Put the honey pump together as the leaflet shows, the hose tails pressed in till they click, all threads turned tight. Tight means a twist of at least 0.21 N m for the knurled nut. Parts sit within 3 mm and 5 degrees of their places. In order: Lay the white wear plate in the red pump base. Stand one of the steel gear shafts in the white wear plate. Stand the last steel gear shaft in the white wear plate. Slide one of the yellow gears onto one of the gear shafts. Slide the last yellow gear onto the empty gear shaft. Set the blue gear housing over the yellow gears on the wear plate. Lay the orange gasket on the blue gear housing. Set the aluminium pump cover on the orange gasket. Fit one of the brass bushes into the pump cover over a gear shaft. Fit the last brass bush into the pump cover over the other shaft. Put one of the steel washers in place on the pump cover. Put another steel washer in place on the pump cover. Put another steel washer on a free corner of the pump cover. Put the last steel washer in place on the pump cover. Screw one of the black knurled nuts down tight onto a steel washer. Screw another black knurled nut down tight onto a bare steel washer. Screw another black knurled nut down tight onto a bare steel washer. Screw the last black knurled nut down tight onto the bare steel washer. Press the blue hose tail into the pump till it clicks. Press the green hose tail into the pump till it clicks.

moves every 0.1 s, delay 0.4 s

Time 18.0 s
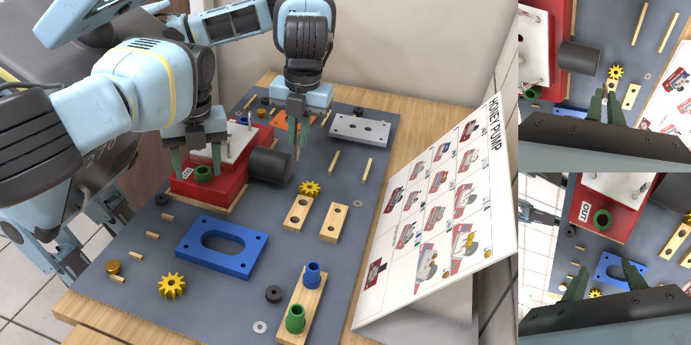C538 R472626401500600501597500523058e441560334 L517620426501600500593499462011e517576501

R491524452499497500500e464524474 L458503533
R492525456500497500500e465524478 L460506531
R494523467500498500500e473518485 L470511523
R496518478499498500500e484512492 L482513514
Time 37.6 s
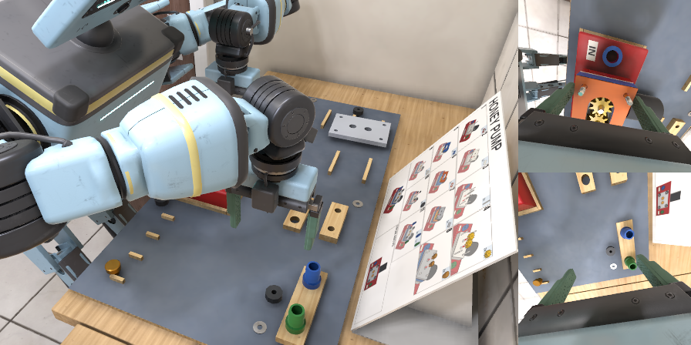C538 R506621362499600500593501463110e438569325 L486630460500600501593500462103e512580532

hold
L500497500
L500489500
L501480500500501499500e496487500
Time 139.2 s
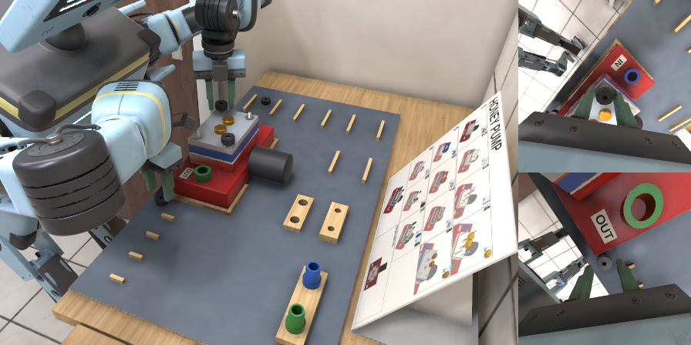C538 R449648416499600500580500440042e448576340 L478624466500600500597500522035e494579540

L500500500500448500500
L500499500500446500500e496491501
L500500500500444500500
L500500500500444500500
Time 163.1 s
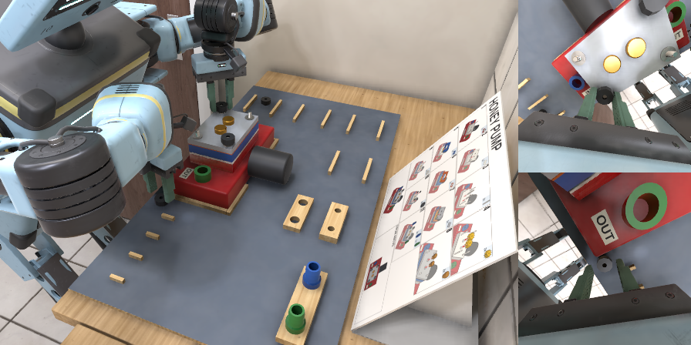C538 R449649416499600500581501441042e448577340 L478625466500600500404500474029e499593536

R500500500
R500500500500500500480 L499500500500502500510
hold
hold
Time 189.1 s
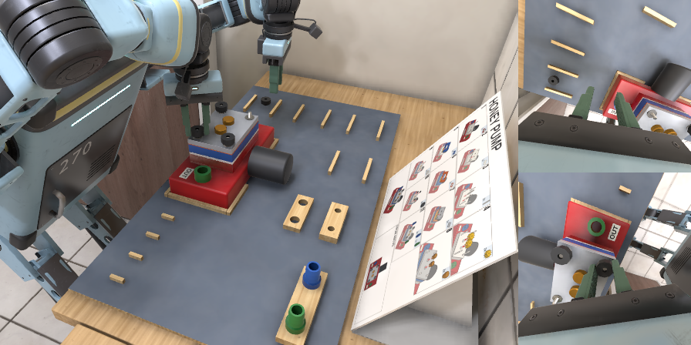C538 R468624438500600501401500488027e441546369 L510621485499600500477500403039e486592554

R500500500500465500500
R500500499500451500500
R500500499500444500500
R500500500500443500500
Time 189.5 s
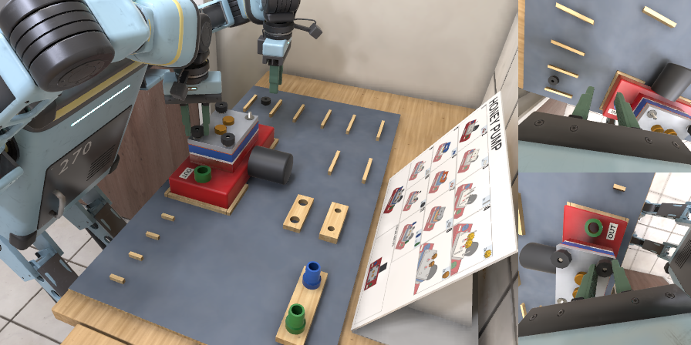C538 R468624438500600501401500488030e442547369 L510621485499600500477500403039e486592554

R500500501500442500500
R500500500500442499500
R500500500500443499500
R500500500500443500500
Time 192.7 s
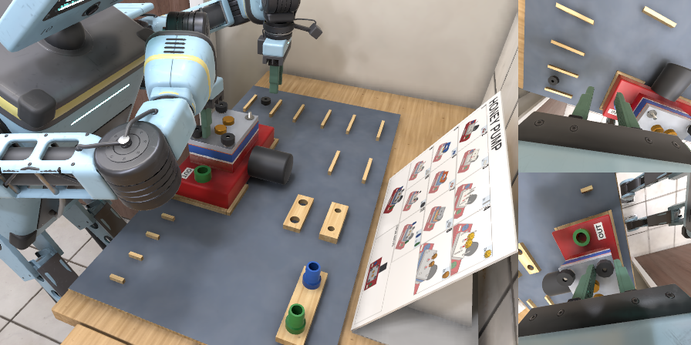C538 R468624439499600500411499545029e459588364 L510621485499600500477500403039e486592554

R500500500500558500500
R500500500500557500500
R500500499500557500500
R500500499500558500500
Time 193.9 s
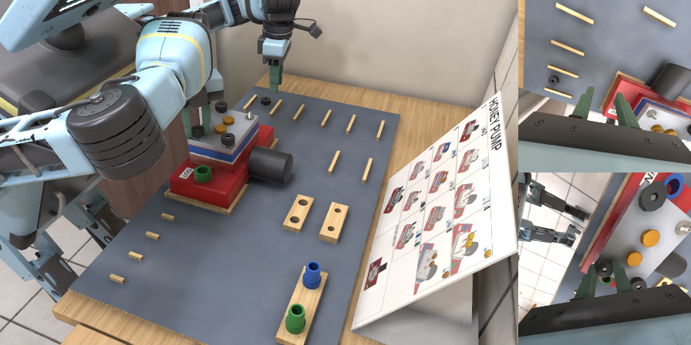C538 R468625438500600500597500526028e455573362 L510621485500600500477500403039e486592554

R500500500500558501500
R500500500500558501500
R500500500500558501500
R500500500500557501500
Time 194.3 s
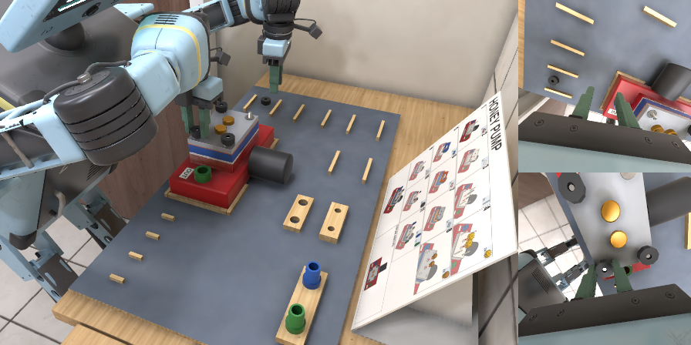C538 R468625438500600500583500444028e453567363 L510621485499600500477500403039e486592554

R500500500500557500500
R500500500500558500500e488479507
R500500500500558500500
R500500500500557500500
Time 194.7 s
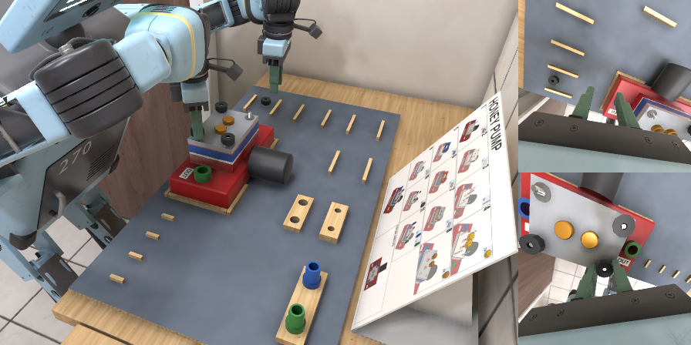C538 R468625438500600500510500400028e449559364 L510621485499600500477500403039e486592554

R500500500500555500500
R500500500500553500500e494492505
R500500500500537500500e501501499
R500499499500517501500
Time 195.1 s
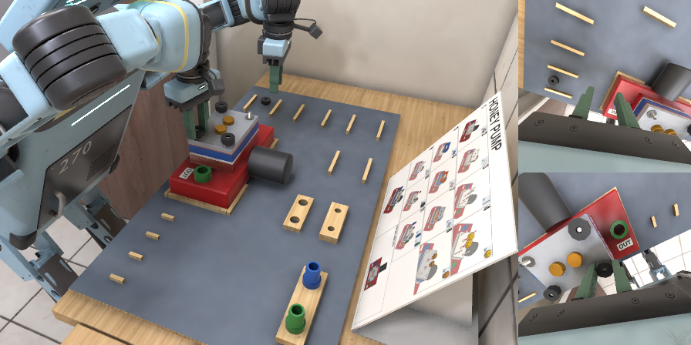C538 R468625438500600500431500428027e445550367 L510621485499600500477500403039e486592554

hold
hold
R500500499500493500510
R500500499500482500506
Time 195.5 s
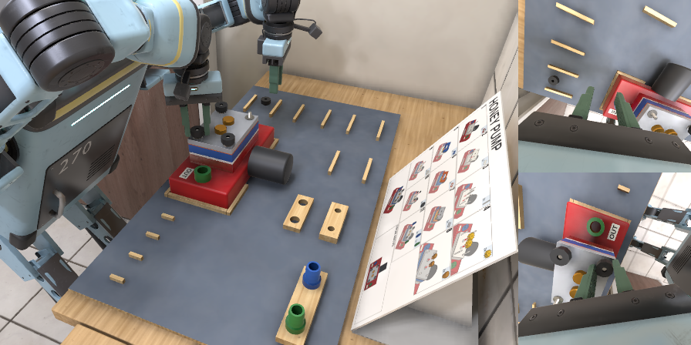C538 R468625439500600500401500488029e442547369 L510621486499600500477500403039e486592554

R500500500500467500500
R500500501500454500500
R500500500500448500500
R500500500500450500500
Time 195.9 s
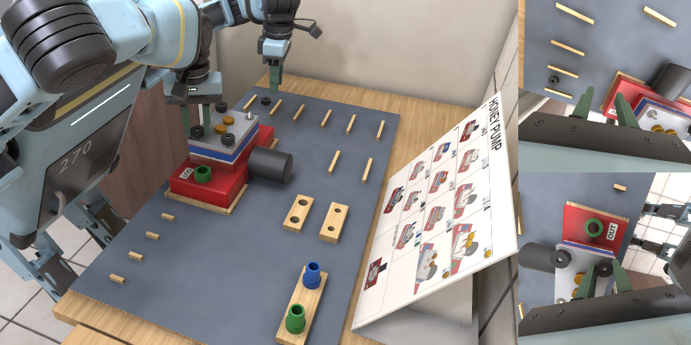C538 R468625438499600501401499488034e443547369 L510621486499600500477500403039e486592554

R500500500500469499500
R500500500500490499500
R500500500500498500500
hold
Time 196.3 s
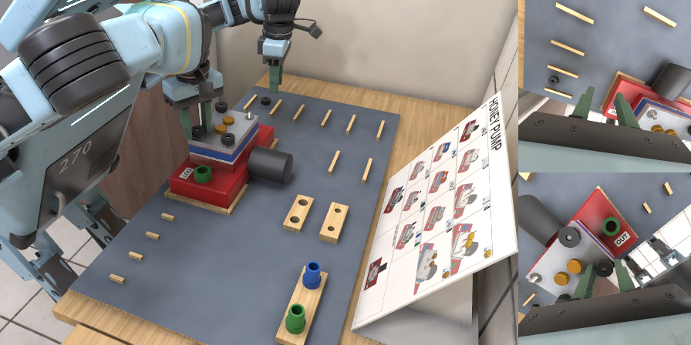C538 R468625438499600500427500432035e447554366 L510621485499600500477500403039e486592554

hold
R500500500500509500487
R500500500500518500500
R499500500500525500500
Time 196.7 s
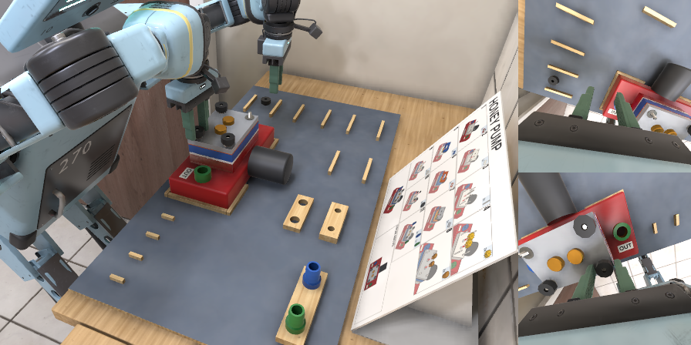C538 R468625438500600500449500414035e448557365 L510621485499600500477500403039e486592554

R499500500500528500500
R500500500500519500500
R500500500500508500500
hold
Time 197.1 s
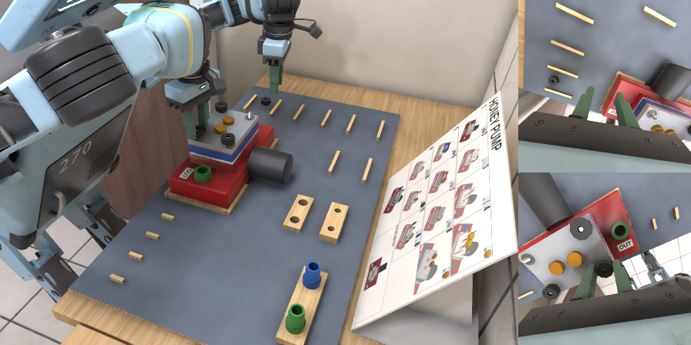C538 R468625438500600500439500421029e448556365 L510621485499600500477500403039e486592554

hold
R500500500500524500500
R500500500500543501500
R500500500500531500500
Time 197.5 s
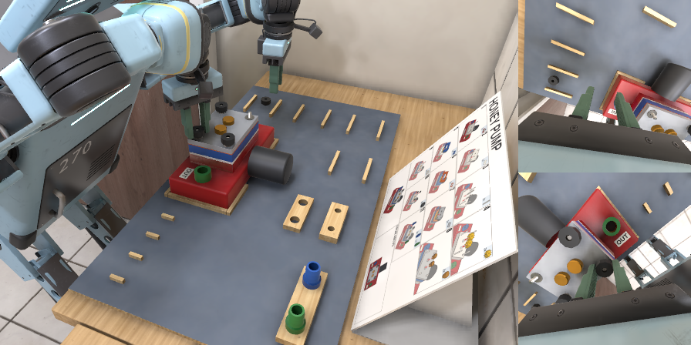C538 R468625438500600500420500440029e446553366 L510621485499600500477500403039e486592554

R500500500500512500500
hold
hold
R500500499
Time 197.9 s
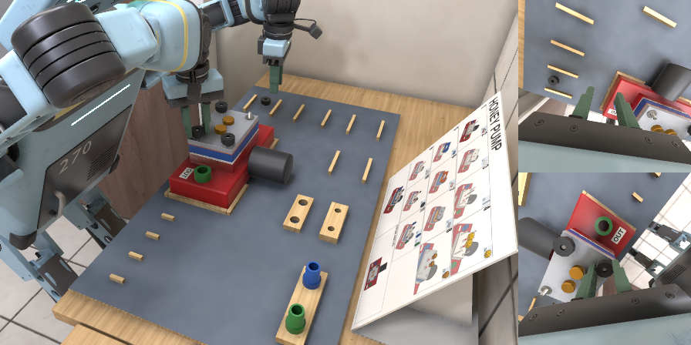C538 R468625438499600500405499468028e444550367 L510621485499600500477500403039e486592554

R500500499500502500510
R500499499
hold
R500498500
R500497500
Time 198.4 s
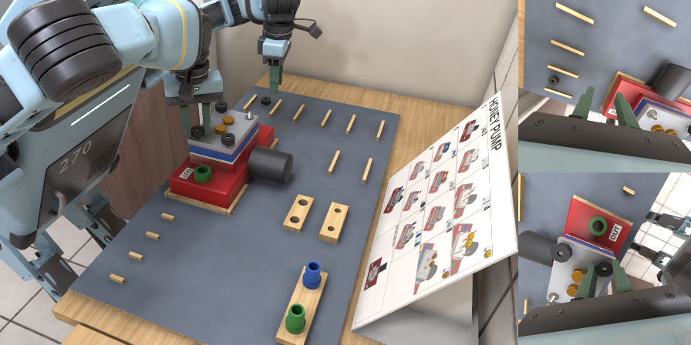C538 R468625439500600501403500476028e444549368 L510621486499600500477500403039e486592554

R499491499500499500500
R498486495500497500500
R493486484500491500500
R486489474500486500500
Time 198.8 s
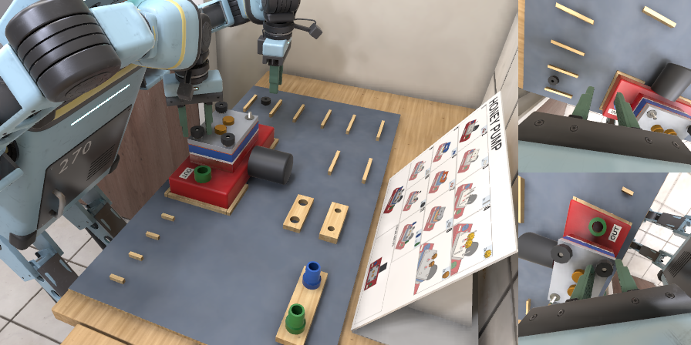C538 R468624438500600501402500478038e444549368 L510621485499600500477500403039e486592554

R483492468500484500500e493507463
R483494466500483500500e494513461
R484497466500483500500
R483499466499483500500
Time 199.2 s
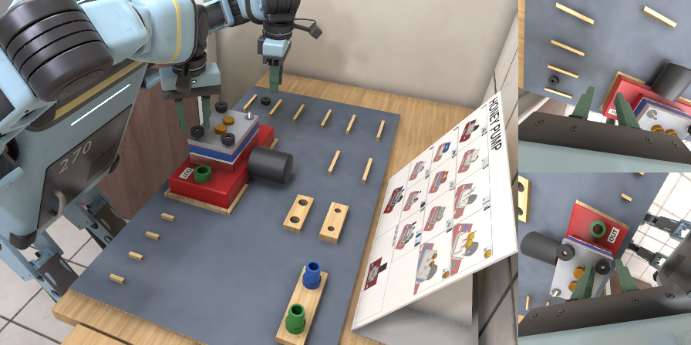C538 R467619435500600500404500472038e442547364 L510621486499600500477500403039e486592554

R483503467499483500500
R485507470500484501500
R489510479500487501500
R494511488499491500500
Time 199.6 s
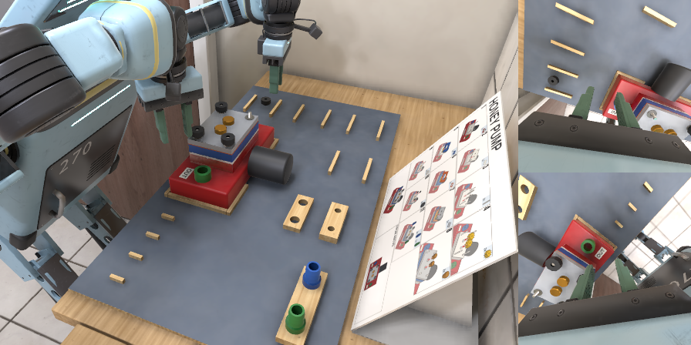C538 R459617421500600501414500449038e438551347 L510621485499600500477500403039e486592554

R497507495499495500500
hold
hold
hold
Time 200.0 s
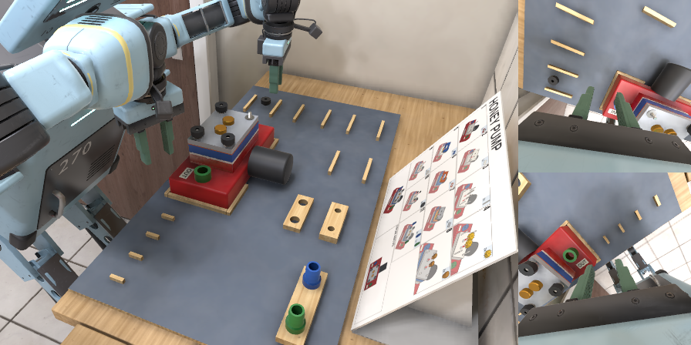C538 R453619408499600501429500430038e433556334 L510621485499600500477500403039e486592554

R501501500 L500501500
R501502500e500497500 Le499497501
Re500493500 L500501500e497492502
Re501490501 L500501500e496488503
Re501488501 Le495487503
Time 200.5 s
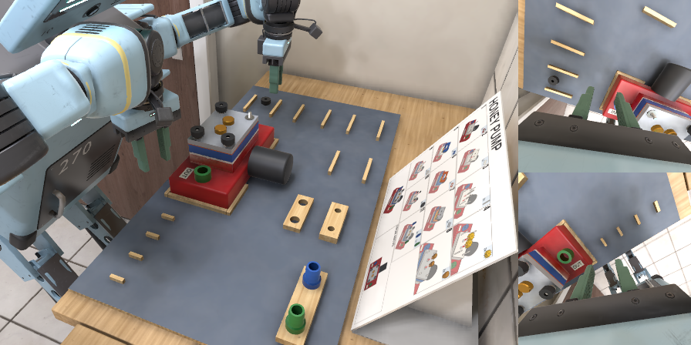C538 R452621407499600500432500427038e433557333 L510621485499600500477500403039e486592554

Re500487502 Le495486503
Re500488502 L500501500e495485502
R500500500e499490502 Le495488501
R500498500e499491501 L500499500e497490501
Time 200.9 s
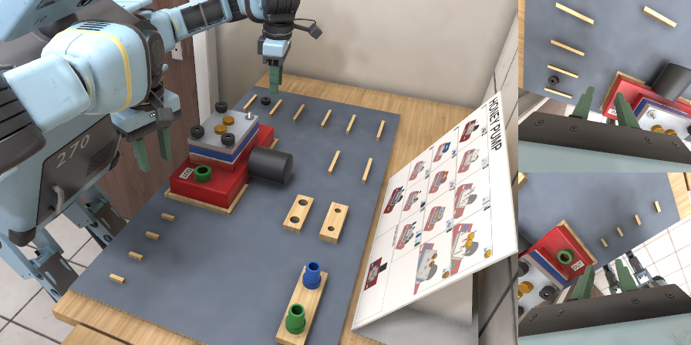C538 R452621407499600500432500427038e433554333 L510621485500600500477500403039e485589554

Re499496500 Le498495500
hold
hold
R500499501 L501498500500500499500
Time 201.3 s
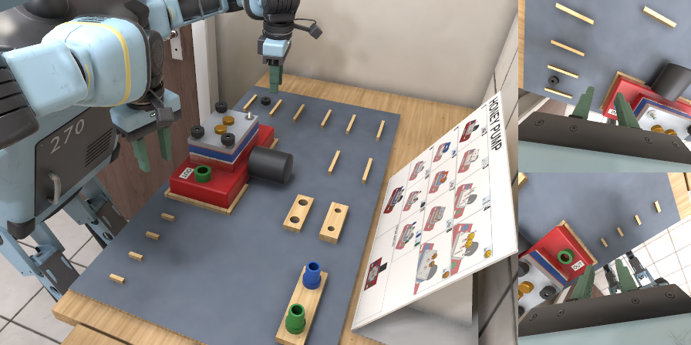C538 R452621407499600500432499427038e433549334 L510621485499600500477500403039e483583555

hold
hold
hold
R500499502 L500500502 B501498500
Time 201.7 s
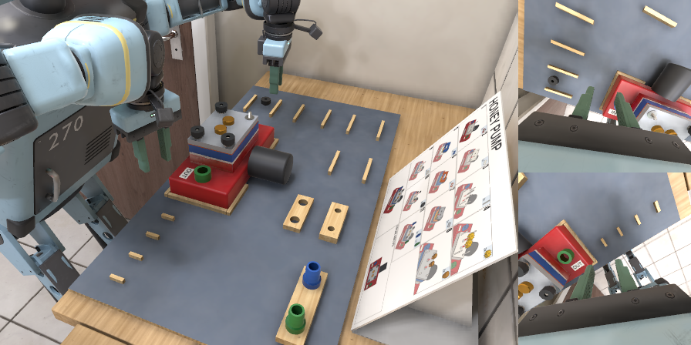C538 R452621407499600500432499427038e433548334 L510621485499600500477500403039e483582555

R500499505 L500500505 B502496500
R500500507 L500499507 B502493500
R501500508 L500499508 B503491500
R500500510 L499500510 B504490501
R500500512 L500500512 B505489501
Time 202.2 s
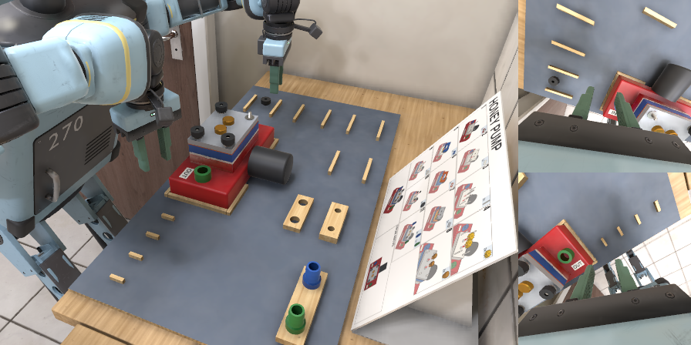C538 R452621407499600500432499427038e433548335 L510621486500600500477500403039e482582555

R500500513 L501500514 B505488501
R500500514 L501500514 B505487500
R500500515 L500500514 B506486500
R500499515 L500500515 B506485501
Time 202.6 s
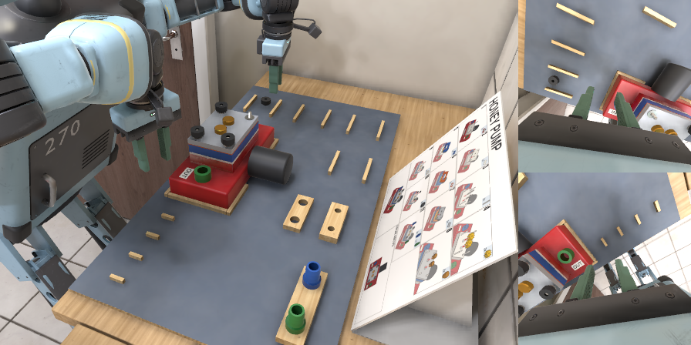C538 R452621407499600500432499427038e435547334 L510621486500600500477500403039e479582554

R500500515 L501500515 B506485501
R500500514 L501499514 B505486501
R500500514 L500499514 B505487500
R500500513 L500500513 B505488500
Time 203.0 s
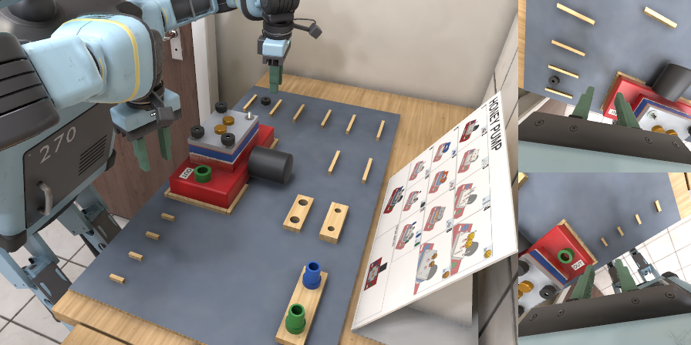C538 R452621407499600500432499427038e439547334 L510621486500600500477500403039e475583552

R500500511 L500500511 B504490501
R500500510 L501500510 B504491501
R500499509 L500500508 B503492500
R500500506 L500500506 B502494500
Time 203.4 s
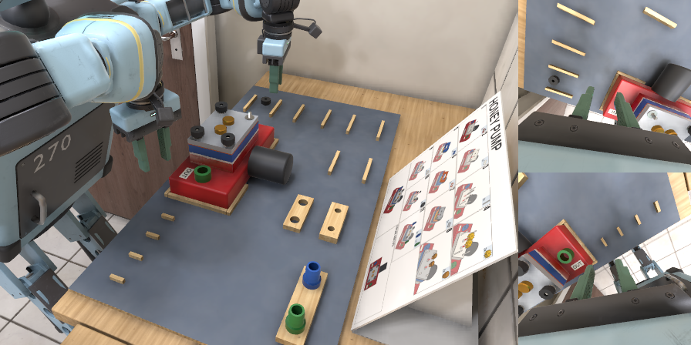C538 R452621407499600500432499427038e441546333 L510621486500600500477500403039e470583549

R500500503 L500500503
L500500502 B501499500
hold
hold
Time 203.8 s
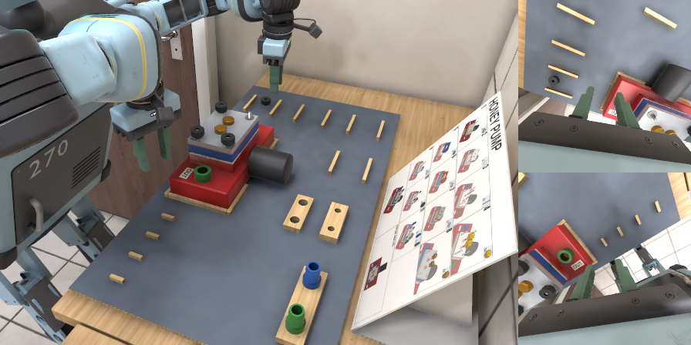C538 R452621407499600500432499426038e443546333 L510621485500600500477500403039e467583547

hold
R500500500
hold
hold
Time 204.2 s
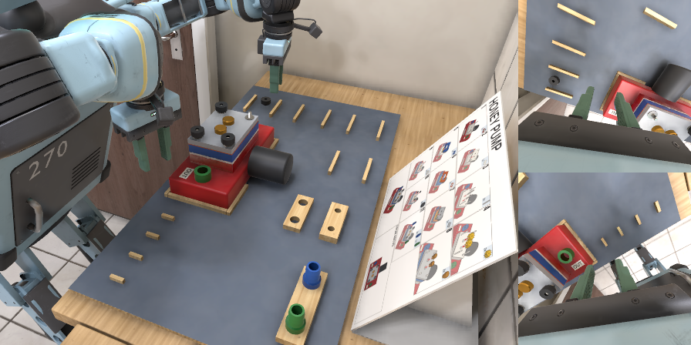C538 R452621407499600500432499426038e444546333 L511621486500600500477500403039e466583546

hold
L499500506500491500503
L498501513500480500500
L498505519500471500500
L497510523500465500500
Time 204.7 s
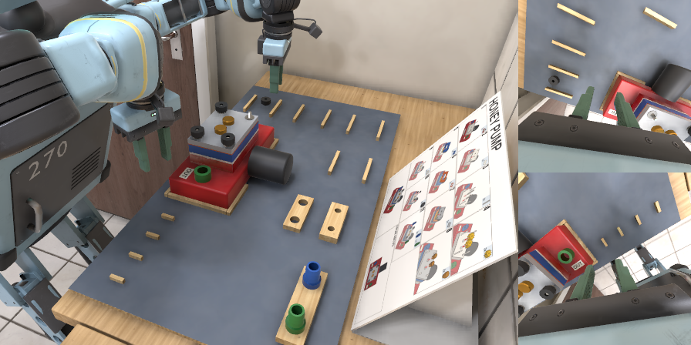C538 R452621407499600500432499426038e444546333 L510621486500600500477500403039e466583546

L497513525500462500500
L497514525500461500500
L497514524500461500500
L497514523500462500500
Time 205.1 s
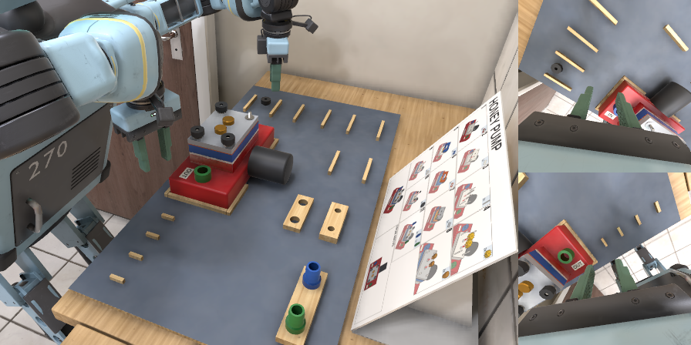C538 R452621407499600500432499426038e444546333 L510623492500600500511500401042e462584549

L497515523500462500500
L497516523500462500500e483502506
L497516523500462500500e483502505
L497516523500461500500e483501505
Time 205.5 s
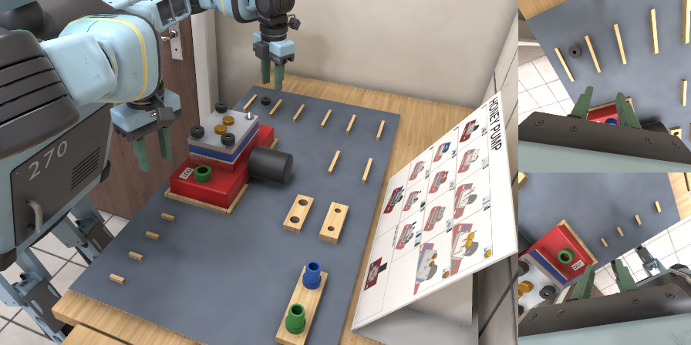C538 R452621407499600500432500426038e444546333 L508629502500600500564500423042e453584553

L497516522500461500500e485501504
L498517521500462500500
L498518521500462500500
L497518520500463500500
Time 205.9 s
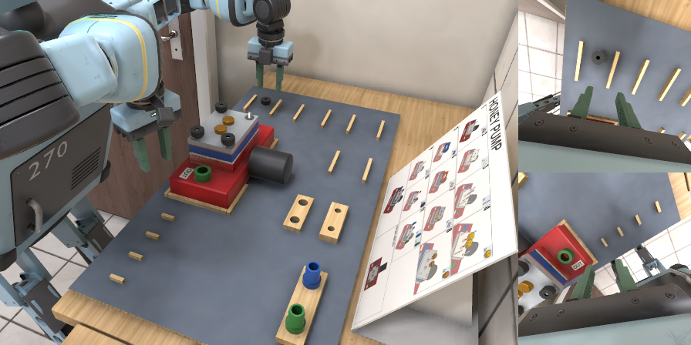C538 R452621407499600500432499426038e444546333 L507636512500600499596500471042e445584556

L498515515500470500500
L499512509500479500500
L500506504500489500500
hold
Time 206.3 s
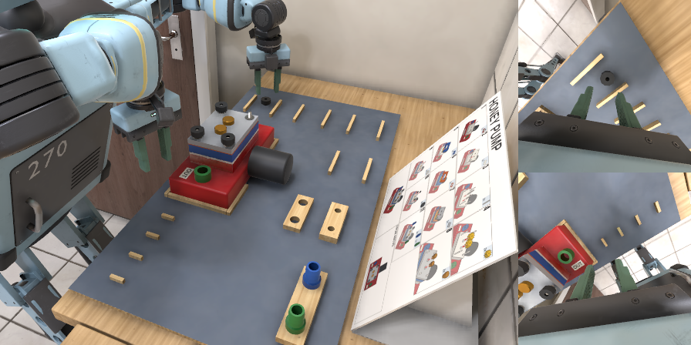C538 R452621407499600500432499426038e444546333 L506643522500600499596500529042e438584557

hold
hold
L500504499501499500500
L500509499
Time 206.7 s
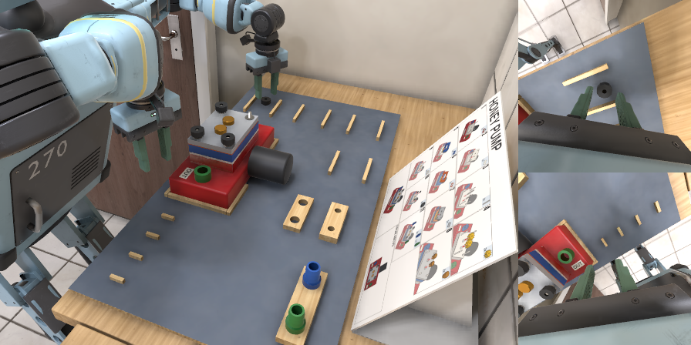C538 R452621407499600500432499426038e444546333 L506647525500600499584501554042e436583558

L500513499
L500514500
L500509500
hold
hold
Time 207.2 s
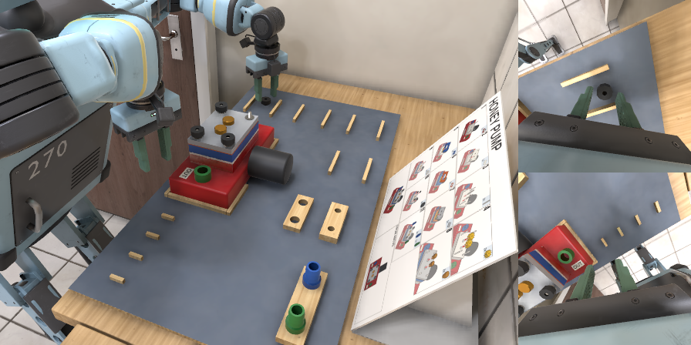C538 R452621407499600500432499426038e444546333 L505650525500600500584500554042e437583558

hold
L500500500500500500480
hold
hold
hold
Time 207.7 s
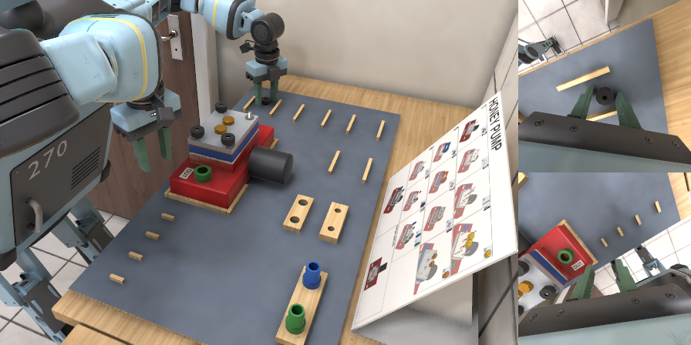C538 R452621407499600500432499426038e444546333 L505653525500600500584500554042e437583558

hold
L500499500500500500492
L500494499500499500500
L500484499500498500500
L499478493500491500500e499503500
L497476482500480500500e504504499
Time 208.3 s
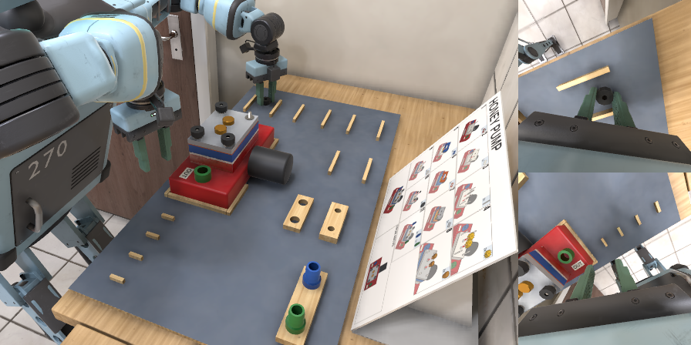C538 R452621407499600500432499426038e444546333 L505653525500600500584500554029e437583558

L496476472500471500500e509501498
L495477467500468500500e513499497
L493480465500467501500e517503496
L494480464499467500500
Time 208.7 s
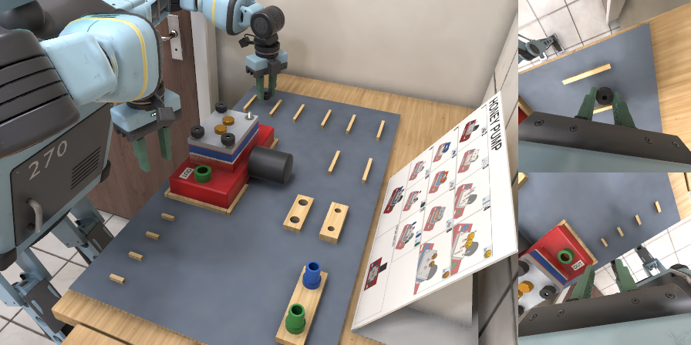C538 R452621407499600500432499426038e444546333 L505647524500600500580500560029e437584558

L495481463499467500500
L494482463500467501500
L494482463500467500500
L494483463500467500500
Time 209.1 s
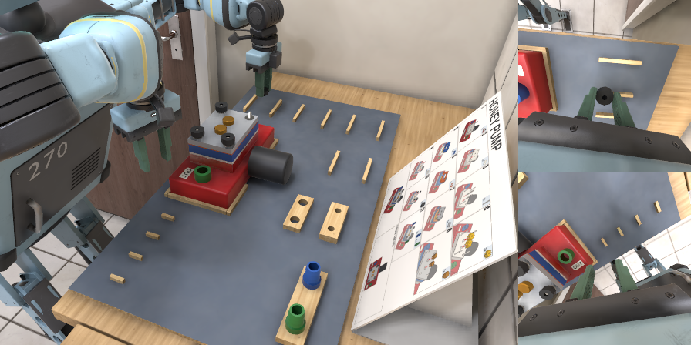C538 R452621407499600500432499426038e444546333 L503637510500600501545500589029e442584557

L494484463499467500500
L494485462499467500500
L494485462500467500500
L494486462500467501500
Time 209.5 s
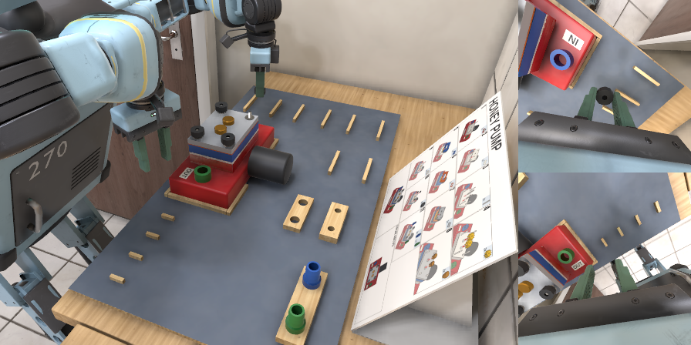C538 R452621407499600500432499426038e444546333 L500629494500600501498499600029e452584553

L494487461500466500500e534492475
L494489461499467500500e531491474
L495495467499472500500
L497504478500480500500
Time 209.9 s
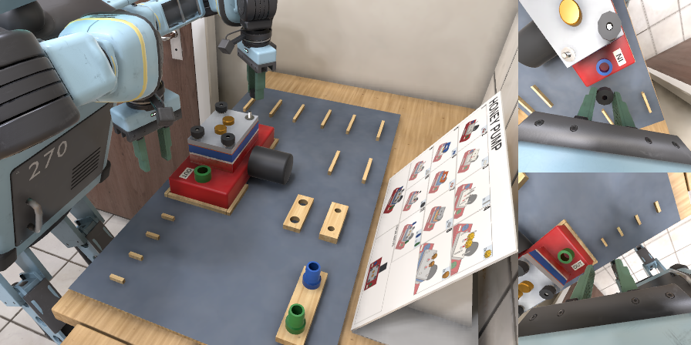C538 R452621407499600500432499426038e444546333 L498622478500600500450500587029e467584546

L498506488500488500500
L499504496
L500501499499499500500
L500500500
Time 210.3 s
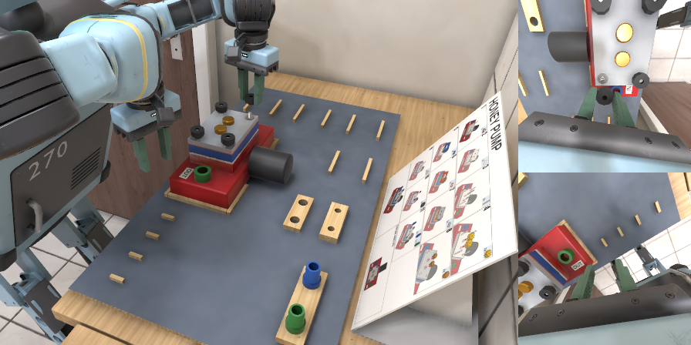C538 R452621407499600500432499426038e444546333 L495618462500600500416500555029e480581535

hold
L500501501
L500503501
L500505500
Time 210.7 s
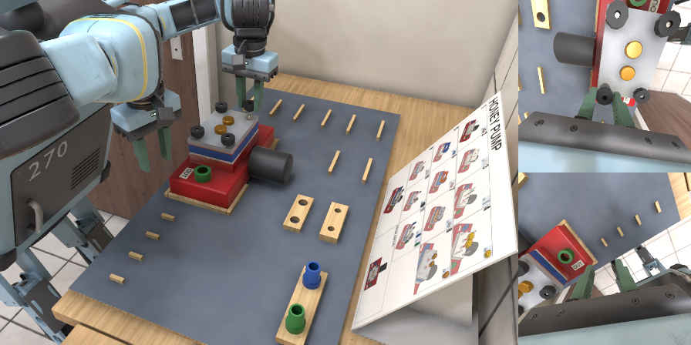C538 R452621407499600500432499426038e444546333 L495620459500600500411500546029e482581533

L500506500
L500506500
L500507500
L500506500
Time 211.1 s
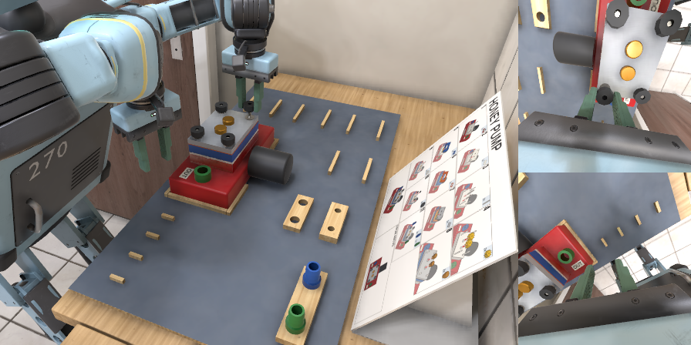C538 R452621407499600500432499426038e444546333 L495621459500600500411500546029e482582533

hold
hold
L500502500500508500500
L500502500501519500500
